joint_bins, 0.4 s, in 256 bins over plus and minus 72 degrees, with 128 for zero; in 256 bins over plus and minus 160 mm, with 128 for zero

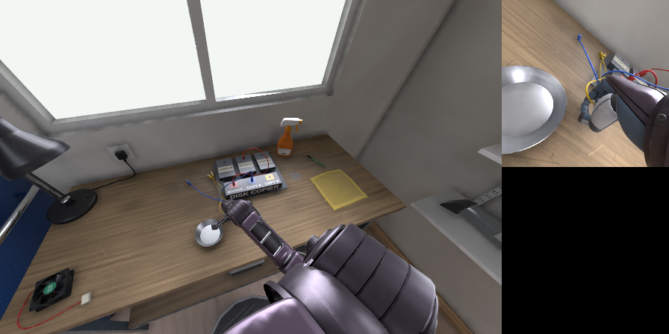R joints -5 13 -6 117 1 -75 31, 427 -177 11, 3 12 -99, 96 -29 0, 0, tips 14 36 91, 16 42 92, 6 38 53, -8 35 47, -18 35 43. Torso joints 712. Base. Head -39 46. Camera 114 -52 635, 54 -43 -72, -62 -78 0

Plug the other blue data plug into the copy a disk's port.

117 137 136 144 155 128 127 0 128 128 128 128 128 128 128 128 128 128 129 128 128 128 128 128 128 128 128 128 128
